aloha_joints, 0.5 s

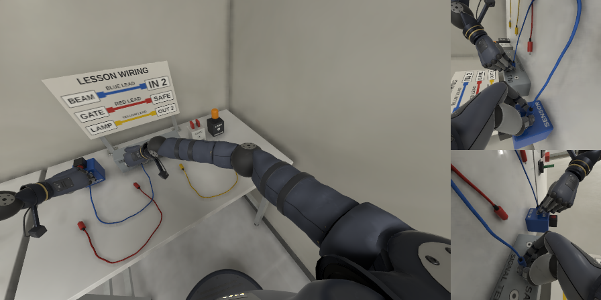R joints 72 -9 -87 50 70 -27 -56, 654 226 51, 70 14 -70, -19 98 0, 2, tips 17 35 124, 16 59 124, 7 45 63, -10 43 56, -22 42 51. L joints 70 78 -93 94 123 -15 -105, 591 412 53, 71 21 -67, -29 96 -1, 1, tips 17 -36 124, 16 -59 125, 7 -45 63, -10 -43 56, -22 -42 51. Torso joints 688. Base. Camera 124 -23 553, 69 -19 -70, -26 -96 0
[1.229, 1.353, -1.616, 1.641, 2.150, -0.259, -1.834, 0.01, 0.017, -0.036, 0.124, 0.016, -0.059, 0.125, 0.007, -0.045, 0.063, -0.010, -0.043, 0.056, -0.022, -0.042, 0.051, 1.256, -0.153, -1.517, 0.871, 1.218, -0.473, -0.976, 0.02, 0.017, 0.035, 0.124, 0.016, 0.059, 0.124, 0.007, 0.045, 0.063, -0.010, 0.043, 0.056, -0.022, 0.042, 0.051, 0.688, 0.000, 0.000, 0.000]

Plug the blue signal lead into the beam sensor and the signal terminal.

[1.224, 1.347, -1.610, 1.629, 2.148, -0.251, -1.836, 0.00, 0.018, -0.066, 0.110, 0.022, -0.028, 0.109, 0.007, -0.045, 0.063, -0.010, -0.043, 0.056, -0.021, -0.042, 0.051, 1.255, -0.151, -1.517, 0.868, 1.206, -0.468, -0.971, 0.00, 0.017, 0.064, 0.111, 0.021, 0.032, 0.111, 0.006, 0.045, 0.063, -0.011, 0.043, 0.056, -0.022, 0.042, 0.051, 0.688, 0.000, 0.000, 0.000]
